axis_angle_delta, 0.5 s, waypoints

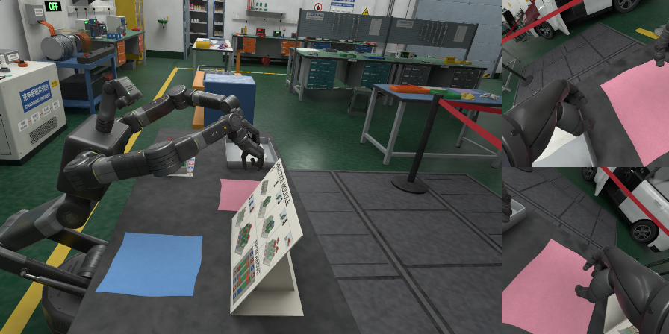R 706 -89 933, -1 7 -100, 100 -3 -2, 21, tips 15 22 124, 15 72 126, 6 43 74, -10 40 66, -21 39 60. L 711 106 933, -2 -24 -97, -100 3 1, 21, tips 15 -22 124, 15 -72 125, 7 -43 74, -10 -40 65, -22 -39 59. Base. Camera 558 -1270 1513, 11 89 -44, 99 -8 8

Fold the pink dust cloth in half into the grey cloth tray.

right position: 0.0 0.1 0.0; rotation: 0.84 0.54 0.06 0.2; thumb: 0.0 0.0 0.0; index: 0.0 0.0 0.0; middle: 0.0 0.0 0.0; ring: 0.0 0.0 0.0; little: 0.0 0.0 0.0
left position: 0.0 0.0 0.0; gripper: 2.1; thumb: 0.0 0.0 0.0; index: 0.0 0.0 0.0; ring: 0.0 0.0 -0.1; little: 0.0 0.0 0.0
base: -0.2 -9.3 -0.4
